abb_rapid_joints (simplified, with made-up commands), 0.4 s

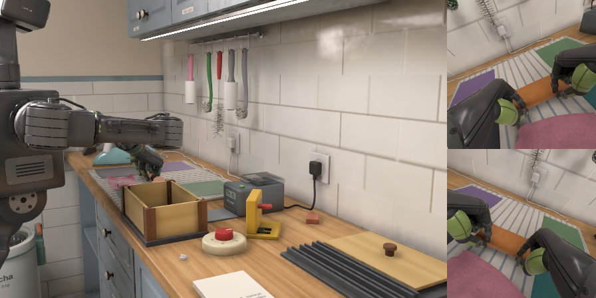R joints 82 1 -95 88 -139 79 -63, 508 138 39, 9 32 -94, 96 -27 0, 0, tips 15 40 123, 16 55 125, 7 45 63, -10 43 57, -22 42 51. L joints 65 60 -70 97 82 -49 24, 534 229 41, -10 -32 -94, -96 27 1, 0, tips 16 -39 124, 16 -55 124, 6 -45 63, -10 -43 56, -22 -41 51. Torso joints 436. Base. Camera -303 -1184 406, 65 74 -17, 75 -66 -1
T_ROB_R: MoveAbsJ [82.0,0.7,-95.0,88.3,-139.4,79.3,-63.4], v10, fine, tool0;
T_ROB_R: g_MoveTo 0.0;
T_ROB_R: Set_thumb [15.3,40.0,123.0];
T_ROB_R: Set_index [16.3,55.0,124.6];
T_ROB_R: Set_middle [6.9,45.1,63.4];
T_ROB_R: Set_ring [-9.8,43.3,56.8];
T_ROB_R: Set_little [-21.9,41.9,50.9];
T_ROB_L: MoveAbsJ [65.0,59.8,-69.5,97.2,81.5,-49.4,24.4], v10, fine, tool0;
T_ROB_L: g_MoveTo 0.0;
T_ROB_L: Set_thumb [16.1,-39.3,123.8];
T_ROB_L: Set_index [16.3,-54.8,124.5];
T_ROB_L: Set_middle [6.5,-44.5,63.3];
T_ROB_L: Set_ring [-9.8,-42.8,56.1];
T_ROB_L: Set_little [-21.7,-41.3,51.1];
Set_torso [436.4];
Set_base [0.0,0.0,0.0];

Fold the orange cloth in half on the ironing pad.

T_ROB_R: MoveAbsJ [81.4,0.6,-95.5,88.5,-140.1,79.2,-62.6], v20, fine, tool0;
T_ROB_R: Set_thumb [15.8,43.9,121.8];
T_ROB_R: Set_index [17.1,51.4,123.2];
T_ROB_R: Set_middle [6.9,44.3,62.8];
T_ROB_R: Set_ring [-9.9,43.3,56.9];
T_ROB_R: Set_little [-21.5,41.7,51.3];
T_ROB_L: MoveAbsJ [64.1,60.2,-69.6,97.6,81.2,-48.7,24.3], v20, fine, tool0;
T_ROB_L: Set_thumb [16.2,-44.7,122.2];
T_ROB_L: Set_index [17.5,-49.8,123.1];
T_ROB_L: Set_middle [6.5,-44.5,63.4];
T_ROB_L: Set_ring [-9.9,-42.9,55.8];
T_ROB_L: Set_little [-21.1,-40.5,51.6];
Set_base [-0.1,0.1,0.0];
